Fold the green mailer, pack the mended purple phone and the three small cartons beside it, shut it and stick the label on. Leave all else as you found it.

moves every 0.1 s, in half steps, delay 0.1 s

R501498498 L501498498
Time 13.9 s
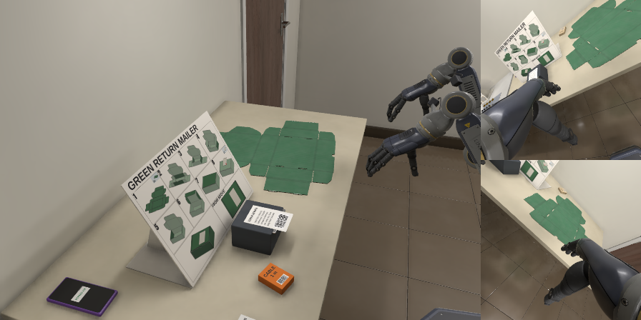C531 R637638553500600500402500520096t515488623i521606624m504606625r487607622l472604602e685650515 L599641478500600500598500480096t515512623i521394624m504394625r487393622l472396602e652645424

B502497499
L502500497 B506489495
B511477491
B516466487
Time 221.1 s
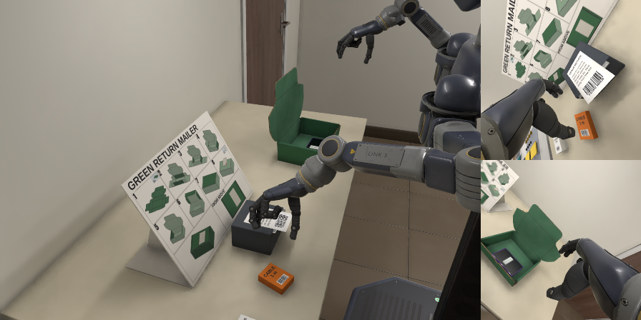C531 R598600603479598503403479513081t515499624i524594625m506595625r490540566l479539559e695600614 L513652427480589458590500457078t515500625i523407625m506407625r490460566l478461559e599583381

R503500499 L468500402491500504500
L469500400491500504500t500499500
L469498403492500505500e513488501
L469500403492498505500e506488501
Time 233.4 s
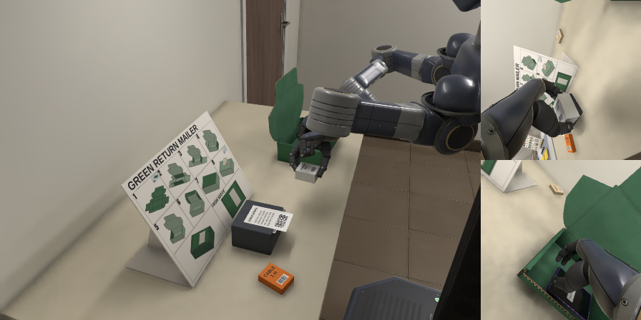C531 R558664559500600500404500528031t515524625i524569625m506570626r490540566l478539560e631605615 L542645486473581448588499453052t516489625i524422625m507422625r490457556l478458551e544578436

R514418520501500503500t500496500i500504501m500503500 L518508578t500470494e485486607
R528422547501498505500 L522508597e493486621
R543444572501496505500i500503500m500503500 L523508595e502494613
R550458584500494507500t500496500i500504500m500505500 L521506594e507506602
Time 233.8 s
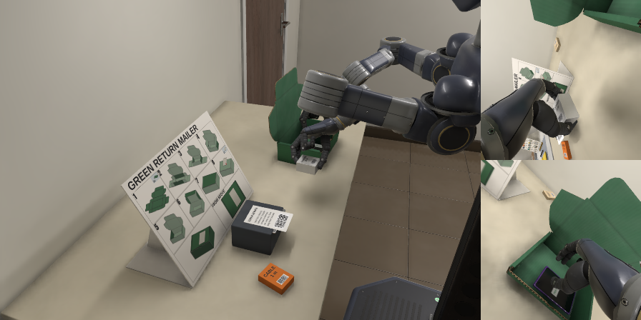C531 R563649569497600501404497527037t515520625i524573626m506573626r490540566l478539560e644597620 L546647505473581447588499453052t515489624i524422625m507422625r490457556l478458551e542575460

R552468585500494507500t500498500i500502500m500503500 L520508591e518498599
R552472585500494507500t500494500i500507500m500506500 L520508588e525498594
R551472586502494508500t500498500i500502500m500502500 L519508590502500501500e524512584
R551472586503494507500t500492500i500508500m500507500 L519510590e525524580
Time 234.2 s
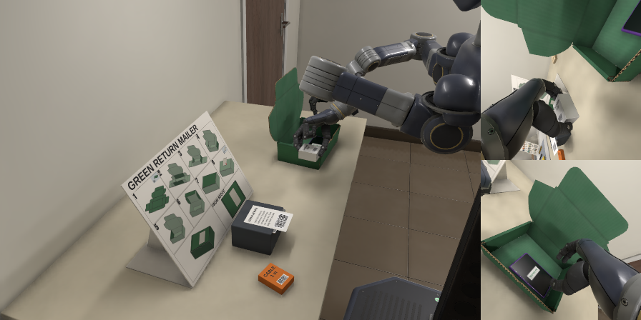C531 R574643588491600501403491522048t515516625i524578626m506578626r490540566l478539560e673596621 L550649526473581447589499454052t514489624i524422625m507422625r490457556l478458551e547576481

R551472586501494505500t500497500i500502500m500502500 L519508590e528526575
R551474586500494507500t500491500i500508500m500508500 L518508587e534522572
R552472585502494508500t500497500i500502500m500503500 L518508587t503470494
R552472585503494507500t500492500i500508500m500509500 L519508590503500499500
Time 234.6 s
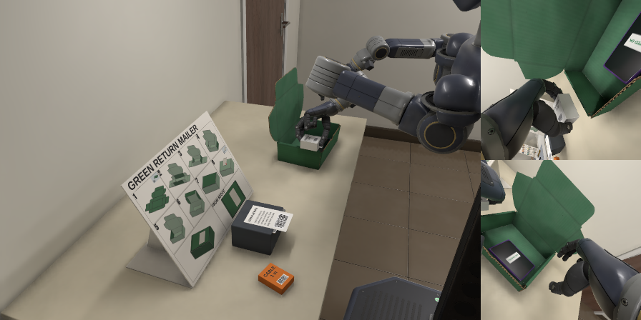C531 R585637608485599502403485518061t515509625i524585626m506585626r490540566l478539560e696598614 L554651546473580447589499454052t515489624i524422625m507422625r490457556l478458551e555581497

R551472586503494507500t500496500i500504500m500504500 L518508583
R551472586502494508500t500491499i500509499m500508499 L511504548502500501500
R547474577500494507500e532526477 L503500514
R529484545m500504500e516512489
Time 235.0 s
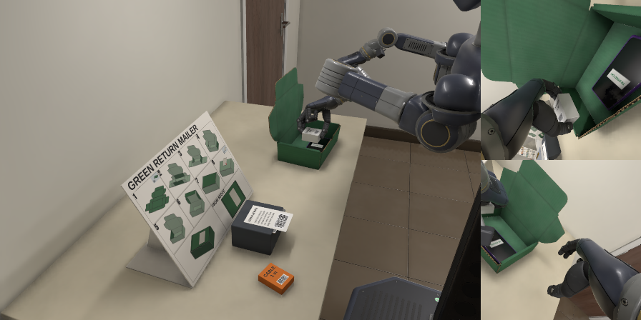C531 R597631627479598502403479513077t514501624i524593625m506593625r490540566l478539560e706604608 L557653558473581447589499454052t515489624i524422625m507422625r490457556l478458551e561585506

hold
hold
hold
hold
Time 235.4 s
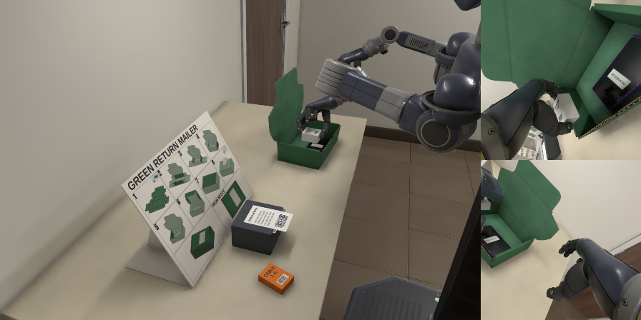C531 R597631629479598502403479513080t515499624i524594625m506594625r490540566l478539560e707605607 L557653558473581448589500454052t515489624i524422625m507422625r490457556l478458551e561585506

hold
L498536499e505516508
L493572500e508536514
L495574501
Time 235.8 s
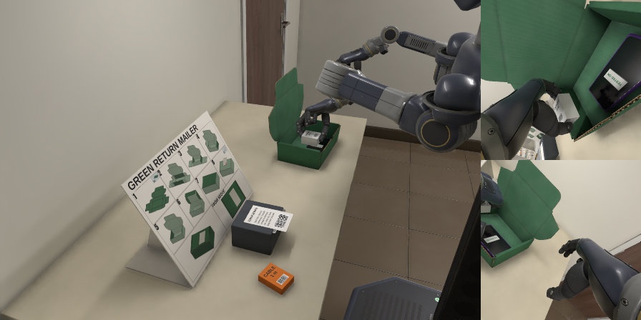C531 R598631629479598502403479513080t515499624i524594625m506594625r490540566l478539560e706605607 L556661558473581447589500454052t515489624i524422625m507422625r490457556l478458551e562589507

R501498498 L500556500
R502498497502500501500 L503542495
L504534493
L506528494
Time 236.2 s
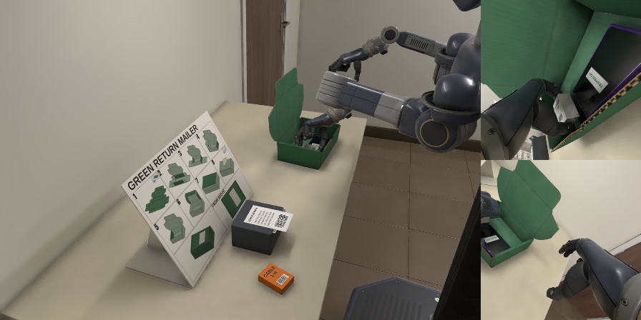C531 R598631629479598503403479513080t515499624i524594625m506594625r490540566l478539560e707605607 L556672558473581447589500454052t515489624i524422625m507422625r490457556l478458551e562596508

R501498498 L507522497t501477497i499511499m500511497
L503512499t500492500i500504500m500504499
L498502499t500501500i500499500m500499500
Lt500502500i500498500m500498500
